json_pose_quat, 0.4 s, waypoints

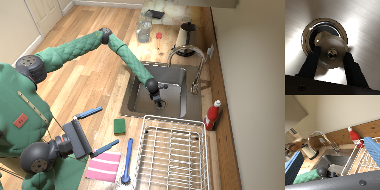R 649 -141 604, 74 67 -7, 60 -71 -37, 110. L 799 436 32, 30 8 -95, 26 -97 0, 42. Camera 819 -440 1130, -11 64 -76, 99 16 -1
{"right": {"position": [0.649, -0.141, 0.604], "rotation": [0.362, -0.721, -0.128, -0.577], "gripper": 0.110}, "left": {"position": [0.799, 0.436, 0.032], "rotation": [0.021, -0.979, -0.129, -0.158], "gripper": 0.042}}

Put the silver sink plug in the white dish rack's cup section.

{"right": {"rotation": [0.362, -0.721, -0.127, -0.577]}, "left": {"position": [0.801, 0.436, 0.026], "rotation": [0.021, -0.979, -0.128, -0.159]}}
